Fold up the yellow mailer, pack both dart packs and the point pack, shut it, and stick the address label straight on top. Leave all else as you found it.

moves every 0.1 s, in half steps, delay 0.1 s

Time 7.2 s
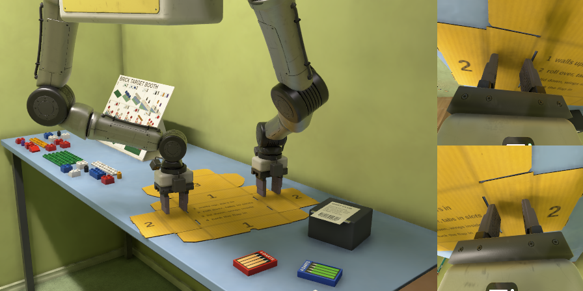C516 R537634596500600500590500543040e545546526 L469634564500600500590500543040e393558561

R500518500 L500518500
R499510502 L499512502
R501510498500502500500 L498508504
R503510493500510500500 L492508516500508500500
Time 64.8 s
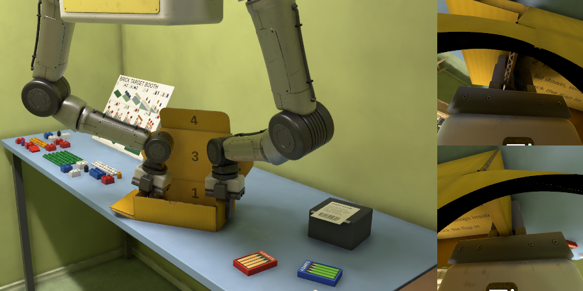C516 R504634556501600499595499467009e540558489 L448635575475597508591526468019e386555573

L515478496492500474500
L524476491490500469500
L530480488489500471500
L530480488492500479500
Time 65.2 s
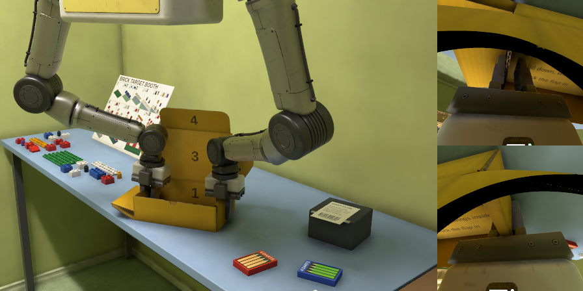C516 R504634556501600499595499467009e540557489 L453630573495600502594505467019e380552573

L523482493
L513480495499500497500
L505476498
L495466502
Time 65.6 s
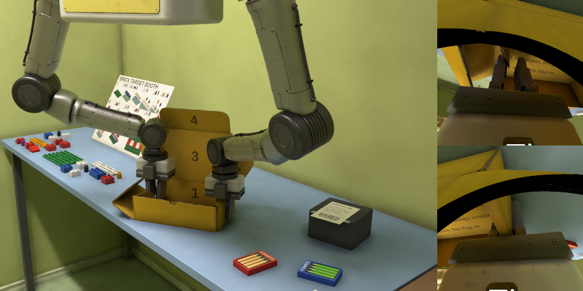C516 R504634556501600499595499467009e540557489 L456626572500600500594500467019e379552573

L492454503500500500511e482488516
L495436502e480486519
L495422502499500497526
L480418506496500489500
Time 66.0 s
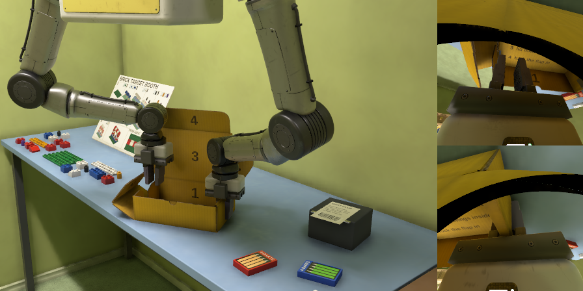C516 R504634556501600499595499467009e540557489 L455612573501600500594499467019e375549577

L464426512493500481500
L472456509495500487500
L489486504
hold
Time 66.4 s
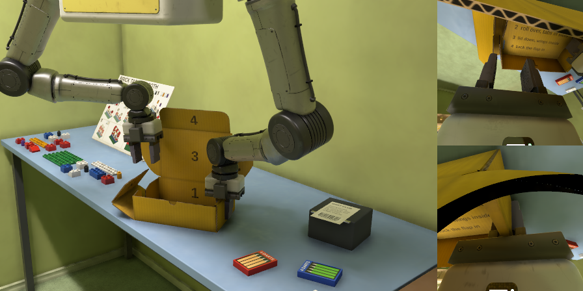C516 R504634556501600499595499467009e540557489 L450602574509600497594490467045e366542580

hold
hold
hold
L492500503495500487540
L482504505490500473540
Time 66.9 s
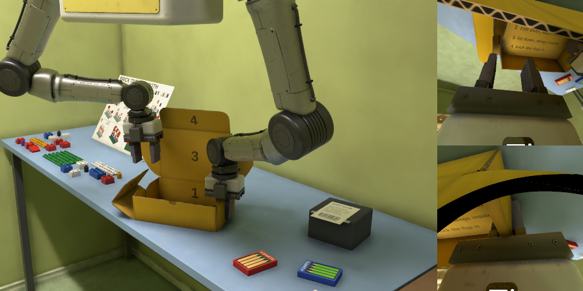C516 R504634556501600499594499467009e540558489 L450602575513599496594486468045e363541580

L464518512489500471540
L455536516489500471540
L458548514490500473540
L469556510490500473540
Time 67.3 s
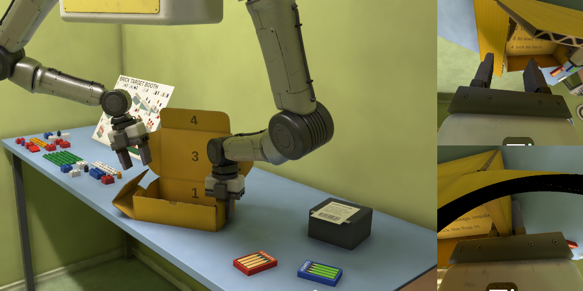C516 R504634556501600499594499467009e540557489 L442607577531594489589467469058e354532583

L485556504492500474500
L496554503493500477500
L511550496494500484500
L516542494496500489500
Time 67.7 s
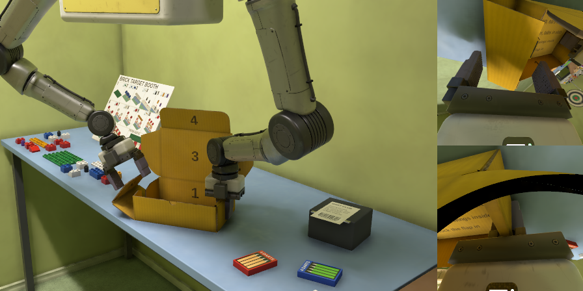C516 R504634556501600499594499467009e540557489 L440621578548586483581449472093e354531585

L519530493
L519518493
L517504492
L514492493
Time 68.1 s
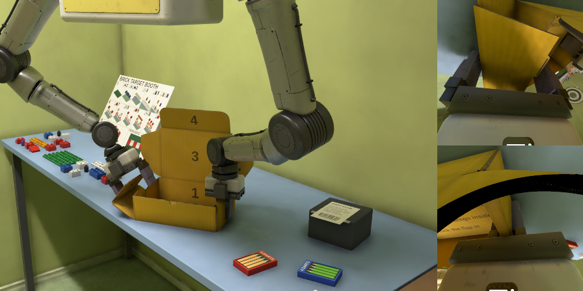C516 R504634556501600499594499467009e540557489 L445625576550585482580447472093e357535583

L513484495501500503500
L516480494
L519480493503500504500
L524480491502500505500
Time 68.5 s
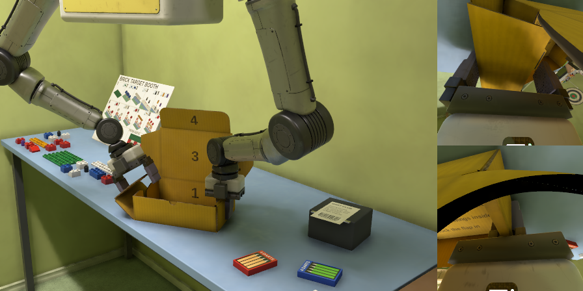C516 R504634556501600499594499467009e540557489 L448621575548586483581449471093e358536581

L527482490501500507500e514512493
L527486490503500508500e516516494
L527490490504500511500e519520487
L526496492504500511500
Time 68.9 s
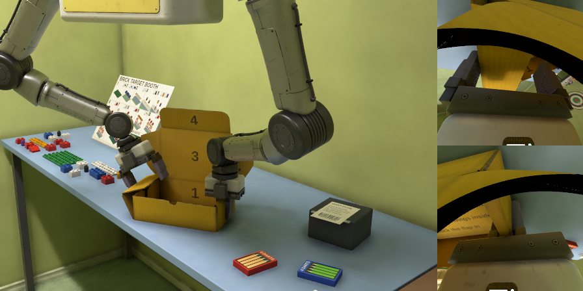C516 R504634556501600499594499467009e540557489 L453618573543589485584455471094e361539579

L524500491503500512500
L519502493504500511500
L511500494504500506500
L504500497501500503500
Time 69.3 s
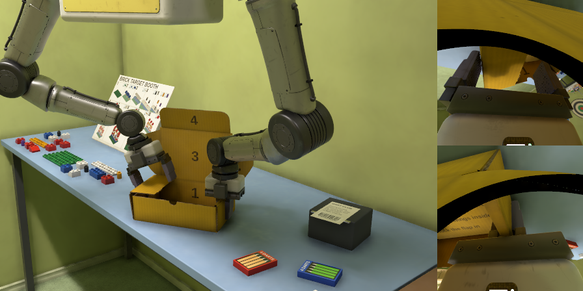C516 R504634556501600499594499467009e540557489 L457618572536593488587462470094e365543576

hold
hold
L496504500501500503484
L490508502502502505466
